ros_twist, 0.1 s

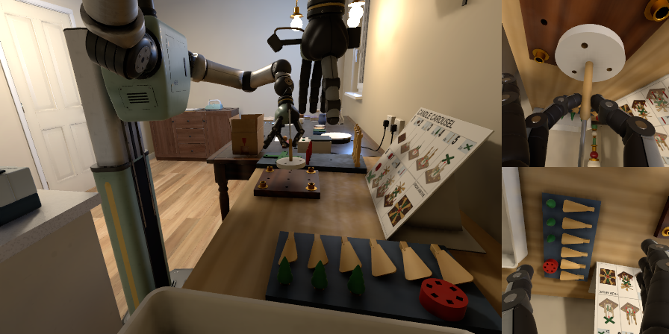R 503 -392 318, 0 0 -100, 0 100 0, 126, tips 0 -75 145, 23 74 147, 0 74 147, -23 74 147. L 495 18 160, 3 -58 -82, 100 7 -2, 7, tips 0 14 145, 23 -87 141, 0 -11 147, -23 -87 141. Base. Camera 389 -868 371, -4 95 -32, 100 3 -5

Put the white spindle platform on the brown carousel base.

right_twist: {linear: {x: 0.000, y: 0.000, z: 0.000}, angular: {x: 0.00, y: 0.00, z: 0.00}}
right_gripper: {position: 0.126}
right_thumb: {thumb_x: 0.000, thumb_y: 0.000, thumb_z: 0.000}
right_index: {index_x: 0.000, index_y: 0.000, index_z: 0.000}
right_middle: {middle_x: 0.000, middle_y: 0.000, middle_z: 0.000}
right_ring: {ring_x: 0.000, ring_y: 0.000, ring_z: 0.000}
left_twist: {linear: {x: -0.014, y: -0.004, z: -0.055}, angular: {x: 0.00, y: 0.00, z: 0.00}}
left_gripper: {position: 0.000}
left_thumb: {thumb_x: 0.000, thumb_y: 0.000, thumb_z: 0.000}
left_index: {index_x: 0.000, index_y: 0.000, index_z: 0.000}
left_middle: {middle_x: 0.000, middle_y: 0.000, middle_z: 0.000}
left_ring: {ring_x: 0.000, ring_y: 0.000, ring_z: 0.000}
cmd_vel: {linear: {x: 0.000, y: 0.000}, angular: {z: 0.00}}
